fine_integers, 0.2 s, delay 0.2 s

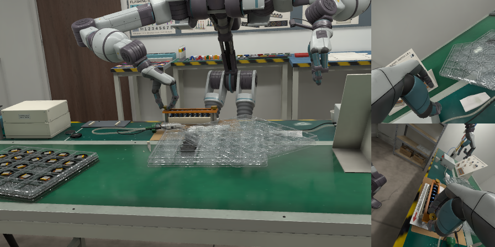R 534 -118 87, -1 -1 -100, -2 100 -1, 17, tips 21 39 153, 33 77 154, 9 76 154. L 580 480 208, 1 0 -100, -98 -17 -1, 30, tips 22 -23 153, 22 -93 155, 9 -54 92. Base. Camera 1962 519 441, -90 -35 -27, -34 94 -6
53356,-11773,8677,305,-31338,92,1708,2098,3908,15267,3328,7681,15436,936,7631,15433,57967,47974,20812,-24016,20145,-129,2977,2172,-2331,15315,2169,-9250,15485,850,-5446,9238,0,0,0

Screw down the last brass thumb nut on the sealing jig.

53298,-11748,8715,-8628,-30187,-55,259,2214,4363,15168,3319,7539,15378,927,7476,15384,57986,48016,20801,-24014,20139,-109,3008,2163,-2343,15316,2157,-9238,15485,844,-5398,9188,-2,-2,-1
